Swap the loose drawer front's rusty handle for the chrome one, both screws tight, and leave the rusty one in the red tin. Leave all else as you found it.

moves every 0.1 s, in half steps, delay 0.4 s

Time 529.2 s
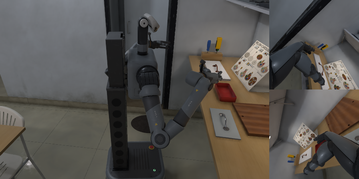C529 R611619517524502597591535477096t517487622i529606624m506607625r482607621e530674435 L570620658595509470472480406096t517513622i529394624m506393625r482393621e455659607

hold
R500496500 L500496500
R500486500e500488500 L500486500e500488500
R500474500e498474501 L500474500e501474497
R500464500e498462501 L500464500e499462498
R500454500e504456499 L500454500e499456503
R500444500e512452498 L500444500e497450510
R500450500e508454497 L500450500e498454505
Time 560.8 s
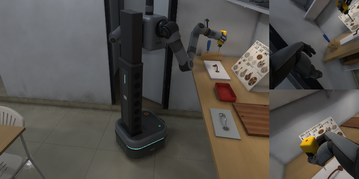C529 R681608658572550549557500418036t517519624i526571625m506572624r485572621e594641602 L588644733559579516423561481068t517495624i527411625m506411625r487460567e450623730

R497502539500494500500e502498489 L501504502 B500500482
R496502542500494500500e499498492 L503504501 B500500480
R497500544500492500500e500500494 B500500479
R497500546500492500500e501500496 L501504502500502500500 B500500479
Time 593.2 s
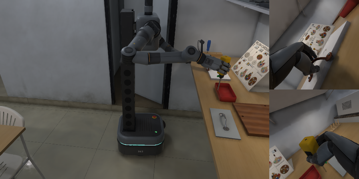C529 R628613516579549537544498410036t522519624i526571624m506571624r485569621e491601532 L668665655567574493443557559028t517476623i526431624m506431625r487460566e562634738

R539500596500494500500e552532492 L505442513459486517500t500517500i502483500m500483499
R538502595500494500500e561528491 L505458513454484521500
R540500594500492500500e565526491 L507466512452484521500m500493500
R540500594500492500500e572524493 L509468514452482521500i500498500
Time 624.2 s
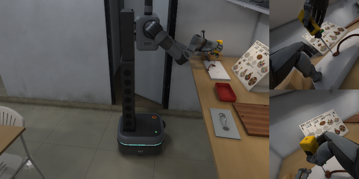C529 R682631670573550547558493419036t523519624i526571625m506570624r485568621e586626595 L686663692550577460440564548069t517497621i527411625m506411625r487460566e567622750

R504516499 Lt499512498
R504518501
R504518501e503498497
Lt499510498
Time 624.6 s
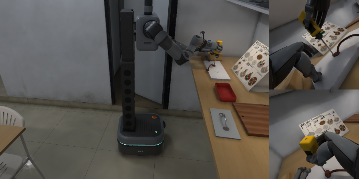C529 R682633670573550547558493419035t524519624i526572625m506570624r486568621e586627595 L686663692550577460440564548070t517497622i527411625m506411625r487460566e568622749

Lt499513498
Lt499511499
Lt499513499
Lt500511499
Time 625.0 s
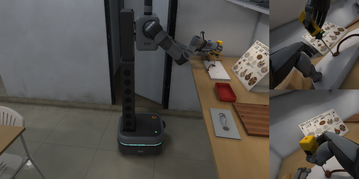C529 R682633670573549547558492419035t524519623i526572625m506570624r486568621e586626594 L685663692550576460440564548070t516497621i527411625m506411625r487460566e568622749

Lt500512498
R504518501t499529492
hold
Lt500511499
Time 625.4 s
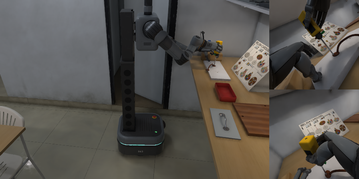C529 R682633670573549547558492419035t525519623i526572625m506570624r486568621e586626594 L685663692550576460440565548070t516497621i527411625m506411625r487460566e567622749

Lt499513499
Lt500511499
Lt500512498
hold
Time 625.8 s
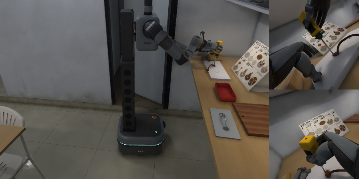C529 R682633670573549547558492419035t525519623i526572625m506570624r486568621e586626594 L685663692550576460440564548070t517497621i527411625m506411625r487460566e567622749

hold
Lt500511499
Rt498529492 Lt499513498
Lt500511499
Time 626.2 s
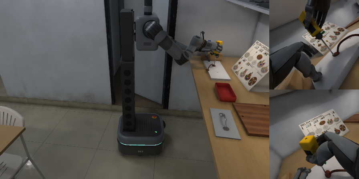C529 R682633670573549547558492419035t524519623i526572625m506570624r486568621e586626594 L685663692550576460440564548069t517497622i527411625m506411625r487460566e567622749

Lt499513498
hold
hold
R504512501
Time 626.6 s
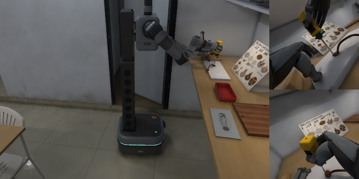C529 R682633670573549547558492419035t524519624i526572625m506570624r486568621e586626594 L685663692550576460440565548069t517497621i527411625m506411625r487460566e567622749

R503508501 Lt500510499
R503506501 Lt499513498
R503502501 Lt500510499
Lt499511498
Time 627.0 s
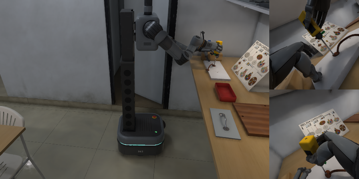C529 R682633670573549547558492419035t524519624i526572625m506570624r486568621e586626594 L685663692550576460440565548070t517497621i527411625m506411625r487460566e567622749

Lt499513498
Lt499513498
Lt499511499
Lt499513499
